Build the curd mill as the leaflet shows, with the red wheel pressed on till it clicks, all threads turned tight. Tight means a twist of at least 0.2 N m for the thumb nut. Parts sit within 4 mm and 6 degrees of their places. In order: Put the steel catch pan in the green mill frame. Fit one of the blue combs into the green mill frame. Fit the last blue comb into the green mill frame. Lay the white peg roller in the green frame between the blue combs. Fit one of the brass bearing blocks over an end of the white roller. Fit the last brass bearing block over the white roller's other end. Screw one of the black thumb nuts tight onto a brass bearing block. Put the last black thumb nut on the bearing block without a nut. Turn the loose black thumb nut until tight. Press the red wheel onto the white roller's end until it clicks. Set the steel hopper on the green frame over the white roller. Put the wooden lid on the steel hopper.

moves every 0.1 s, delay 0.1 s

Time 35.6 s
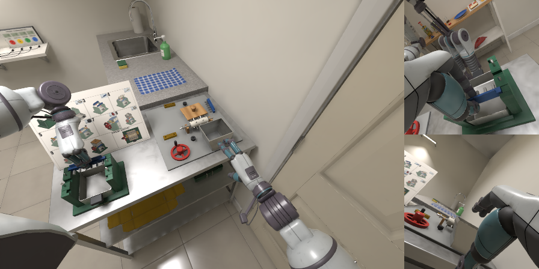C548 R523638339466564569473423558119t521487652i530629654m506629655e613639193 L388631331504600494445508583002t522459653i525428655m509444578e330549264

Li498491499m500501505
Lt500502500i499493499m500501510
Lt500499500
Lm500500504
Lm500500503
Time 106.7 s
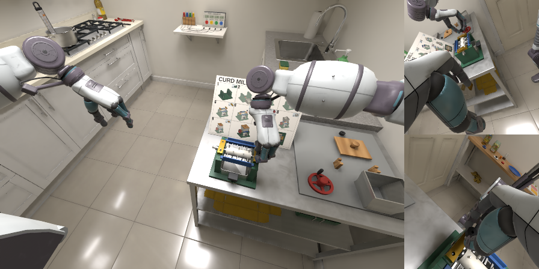C548 R551620336500600500503500400014t521542653i534575654m508577654e633549300 L421600353500600501400500507050t521491653i521394655m509446592e331546267

R500505501497506501500
R501504500499507501500
R501503500500508500500
R500504499500508500500
R500504500500508500500
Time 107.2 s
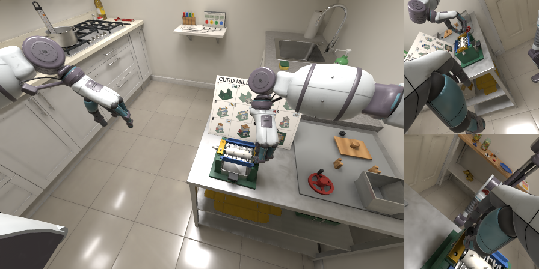C548 R551622336500600496491496400014t522542653i534576655m508576654e634551298 L421600353500600501400500507050t521491653i521394655m509446592e331546267

R500504500500508500500
R501504500500507500500
R501504500500507500500
hold
R500499500500498500500
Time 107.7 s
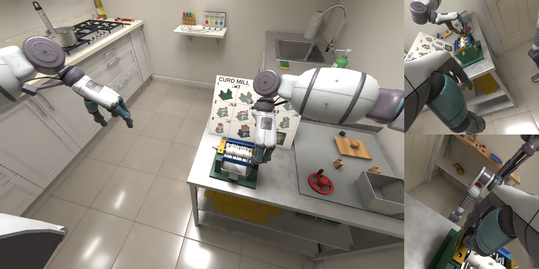C548 R551624336499600496478496403014t522542653i534576655m508576654e636553296 L421600353500600501400500507050t521491653i521394655m509446592e331546267

hold
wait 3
R501500500
Rt502510498i498493498m501496499
Rt500502500i500498500m500499500
R500500500t500499500i500501500m500501500
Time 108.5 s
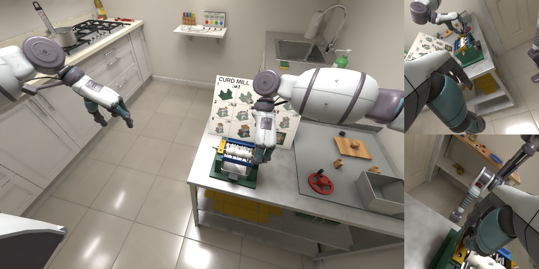C548 R551624336500600496481496402015t522541653i534576655m508577654e635553297 L421600353500600501400500507050t521491653i521394655m509446592e331546267

hold
Rt500500499i500501499m500501499
R500500500501500500500t500499500i500501500m500501500
R500499499500500500500t501496500i500504500m500504500
R500498497498500501500t500491500i499508500m500509500
R502497493496500501500i499508499m501510500
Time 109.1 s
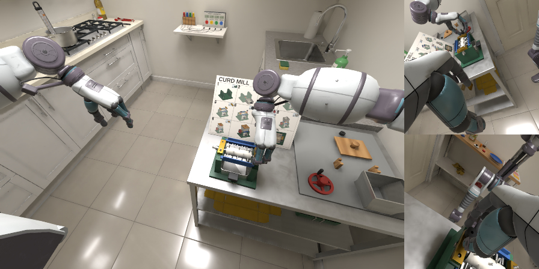C548 R551624335499600496481495402026t522535653i534582655m508582654e635553296 L421600353500600501400500507050t521491653i521394655m509446592e331546267

R509497487492500501500i500504500m501505501
R513498482491500502500i500501500m501500501
R508499479493499501500
R497500478496499501500e504500495
R485500482
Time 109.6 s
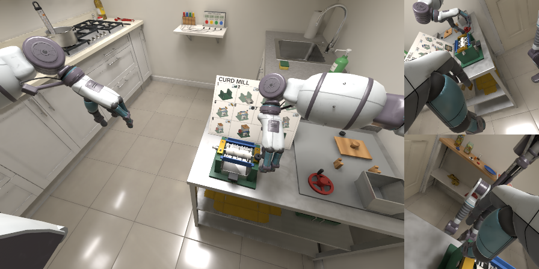C548 R554623325497599484482484403037t523528653i534586654m509586655e638554293 L421600353500600501400500507050t521491653i521394655m509446592e331546267

R478499492t498502500
R476500504500499500500t496502500
R481501515t495499500
R492501523500499500500t495496501
R503501524t497493501e490498511
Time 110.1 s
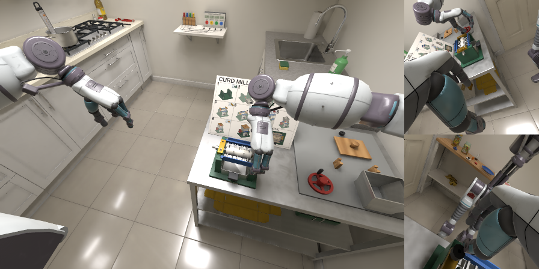C548 R545622328497599484482483403030t520536652i534586654m509586655e633556299 L421600353500600501400500507050t521491653i521394655m509446592e332546268

R515501518500499500500t499492502e498496503
R522501509500499500500t501493501e506497495
R524500497t504495501e512497488
R519501486t505499500
R508500479501499500500t504502500
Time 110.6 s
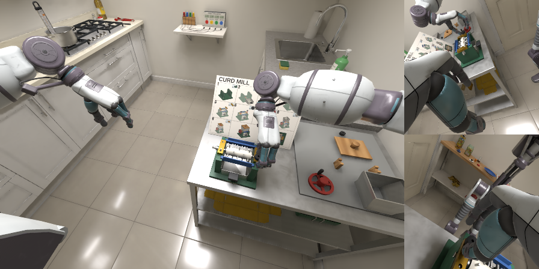C548 R553623331497599483483483403041t519524654i534586654m509586655e634554297 L421600353500600501400500507050t521491653i521394655m509446592e331546267

R497500478500499500500
R486500484t500504499
R479500493499499500500t499504499
R477500504t496504499e486500516
R480500514500499500500t494499500
